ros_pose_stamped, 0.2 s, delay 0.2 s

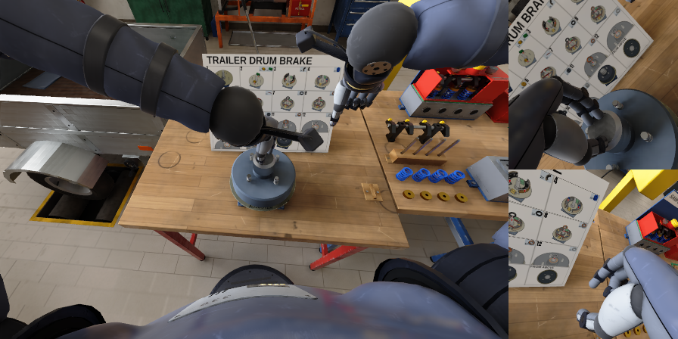R 451 -251 1093, 0 0 -100, 77 -64 0, 19, tips 15 24 124, 15 71 126, 6 44 74, -10 40 66, -21 39 60. L 401 -69 1034, 0 0 -100, -89 45 0, 21, tips 15 -29 124, 24 -65 125, 6 -65 125, -9 -40 65, -21 -39 60. Base. Head -7 56. Camera 120 -9 1393, 55 -7 -83, -13 -99 0
right_pose: {position: {x: 0.4509, y: -0.2505, z: 1.0929}, orientation: {x: -0.906, y: -0.422, z: 0.000, w: 0.001}}
right_gripper: {position: 0.0185}
right_thumb: {thumb_x: 0.0151, thumb_y: 0.0235, thumb_z: 0.1241}
right_index: {index_x: 0.0151, index_y: 0.0706, index_z: 0.1255}
right_middle: {middle_x: 0.0062, middle_y: 0.0436, middle_z: 0.0738}
right_ring: {ring_x: -0.0095, ring_y: 0.0399, ring_z: 0.0658}
right_little: {little_x: -0.0212, little_y: 0.0389, little_z: 0.0597}
left_pose: {position: {x: 0.4014, y: -0.0690, z: 1.0335}, orientation: {x: -0.525, y: 0.851, z: 0.000, w: 0.001}}
left_gripper: {position: 0.0209}
left_thumb: {thumb_x: 0.0150, thumb_y: -0.0289, thumb_z: 0.1245}
left_index: {index_x: 0.0239, index_y: -0.0651, index_z: 0.1253}
left_middle: {middle_x: 0.0059, middle_y: -0.0645, middle_z: 0.1254}
left_ring: {ring_x: -0.0095, ring_y: -0.0396, ring_z: 0.0654}
left_little: {little_x: -0.0212, little_y: -0.0390, little_z: 0.0600}
base: {forward: 0.0000, left: 0.0000, turn_left: 0.000}
head: {pan: -0.126, tilt: 0.978}

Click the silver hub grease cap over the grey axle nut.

right_pose: {position: {x: 0.4512, y: -0.2508, z: 1.0924}, orientation: {x: -0.906, y: -0.422, z: 0.000, w: 0.001}}
right_gripper: {position: 0.0179}
right_thumb: {thumb_x: 0.0152, thumb_y: 0.0232, thumb_z: 0.1241}
right_index: {index_x: 0.0145, index_y: 0.0698, index_z: 0.1254}
right_middle: {middle_x: 0.0058, middle_y: 0.0431, middle_z: 0.0736}
right_ring: {ring_x: -0.0096, ring_y: 0.0399, ring_z: 0.0658}
right_little: {little_x: -0.0210, little_y: 0.0388, little_z: 0.0597}
left_pose: {position: {x: 0.4017, y: -0.0692, z: 1.0332}, orientation: {x: -0.525, y: 0.851, z: 0.000, w: 0.001}}
left_gripper: {position: 0.0678}
left_thumb: {thumb_x: 0.0149, thumb_y: -0.0049, thumb_z: 0.1246}
left_index: {index_x: 0.0239, index_y: -0.0879, index_z: 0.1253}
left_middle: {middle_x: 0.0059, middle_y: -0.0879, middle_z: 0.1254}
left_ring: {ring_x: -0.0095, ring_y: -0.0396, ring_z: 0.0655}
left_little: {little_x: -0.0209, little_y: -0.0389, little_z: 0.0600}
base: {forward: 0.0001, left: 0.0000, turn_left: 0.000}
head: {pan: -0.125, tilt: 0.978}
